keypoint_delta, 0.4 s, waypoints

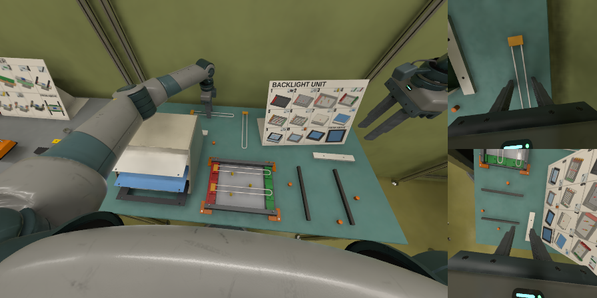R 457 369 306, 0 100 0, 9 0 100, 40. L -84 625 651, 0 100 0, 10 0 100, 49. Base. Head 6 57. Camera 637, 0 84 54, 100 0 0

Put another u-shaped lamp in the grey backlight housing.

R500500500 L500500501497500471503500526 B500500500 E499499
